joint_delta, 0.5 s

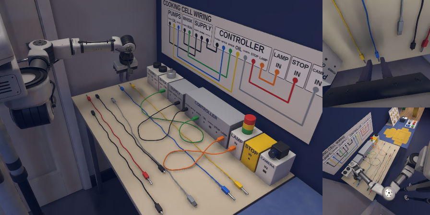R joints -80 96 93 92 -77 -91 -103, 697 383 86, 0 34 -94, -100 -1 0, 24. Torso joints 580. Base. Camera 237 -749 715, 43 71 -56, 86 -52 0

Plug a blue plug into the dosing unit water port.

R497493505491507507509500 B500500500
